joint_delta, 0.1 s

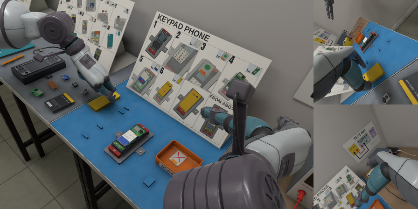R joints 79 64 -16 143 -136 87 -51, 664 -258 293, 66 60 -45, 63 -77 -11, 119, tips 21 -14 152, 30 130 154, 6 130 155. L joints 117 66 -82 115 100 -51 -52, 701 205 44, 34 -1 -94, -1 100 -1, 34, tips 22 -20 153, 22 -96 155, 9 -54 93. Torso joints 275. Camera 321 -302 586, 59 43 -68, 65 -75 9

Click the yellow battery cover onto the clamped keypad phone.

L490499500494501505485501t500500500i500500500m500500500
